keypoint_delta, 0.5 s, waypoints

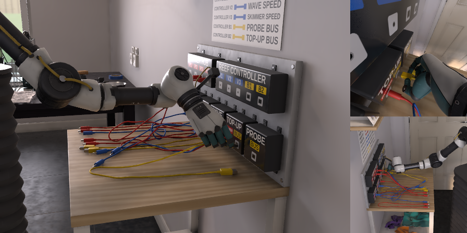R 142 320 886, 46 88 11, 30 -3 -95, 4, tips 18 33 106, 19 59 108, 7 45 63, -10 43 55, -22 42 51. Base. Camera 373, 0 26 97, 100 -1 0

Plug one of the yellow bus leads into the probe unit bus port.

R499500500502500497499500506t502520488i503480487m500500499r500500500l501499500 B500500500
